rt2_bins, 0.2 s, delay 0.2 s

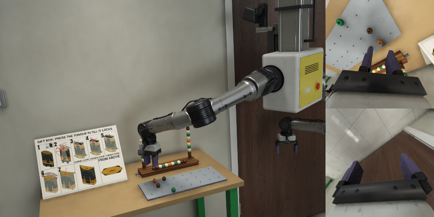R 140 -220 721, 0 0 -100, 78 62 0, 94. L 408 634 886, 0 0 -100, 96 27 0, 33. Base. Camera -705 1537 1503, 72 -65 -24, -69 -72 -9

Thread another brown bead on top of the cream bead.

0 128 128 128 128 128 128 0 120 129 112 128 128 128 164 128 128 128
